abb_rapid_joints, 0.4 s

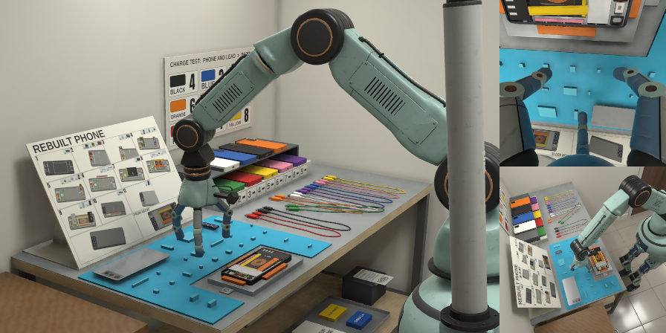R joints -8 39 88 -8 48 -48, 542 57 58, 0 -9 -100, 47 88 -8, 102, tips 0 -59 147, 51 29 147, -51 29 146. Torso joints 290. Base. Camera -320 1192 614, 53 -81 -26, -84 -55 1
MoveAbsJ [-8.1,38.6,88.1,-8.1,47.7,-48.5], vmax, fine, tool0;
g_MoveTo 102.0;
Set_thumb [0.0,-59.3,146.5];
Set_index [51.3,29.3,146.9];
Set_middle [-50.9,29.3,146.4];
Set_torso [290.2];
Set_base [0.0,0.0,0.0];

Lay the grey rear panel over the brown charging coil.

MoveAbsJ [-10.8,44.1,77.0,-9.6,53.6,-54.5], vmax, fine, tool0;
g_MoveTo 102.5;
Set_thumb [0.0,-58.9,147.2];
Set_index [51.6,29.4,146.1];
Set_middle [-51.2,29.5,146.4];
